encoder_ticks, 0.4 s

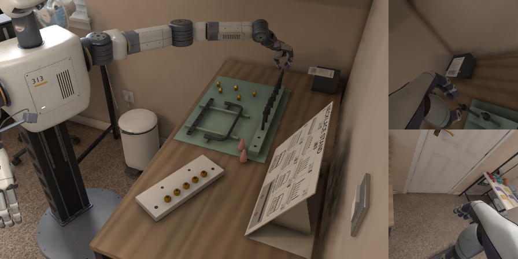R joints 90 71 -68 135 -112 103 -100, 442 -299 241, 0 -1 -100, 91 -41 0, 96, tips 15 -12 123, 21 106 124, 4 106 125, -13 107 122, -28 104 102. L joints 80 75 -75 36 61 -51 34, 477 883 152, 6 13 -99, -41 -90 -15, 22, tips 15 -29 124, 24 -65 125, 6 -66 125, -10 -40 66, -22 -39 59. Torso joints 635. Base. Camera 1135 -402 897, -54 57 -62, 73 68 -1
3073,2856,1279,3579,775,3219,914,96,15,-12,123,21,106,124,4,106,125,-13,107,122,-28,104,102,2960,2907,1200,2461,2736,1465,2432,22,15,-29,124,24,-65,125,6,-66,125,-10,-40,66,-22,-39,59,635,0,0,2048

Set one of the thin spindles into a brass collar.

3073,2855,1279,3580,775,3219,914,96,15,-12,123,21,106,124,4,106,125,-13,107,122,-28,104,102,2942,2905,1196,2462,2736,1479,2448,22,15,-29,124,24,-65,125,6,-66,125,-10,-40,66,-21,-39,59,635,0,0,2048
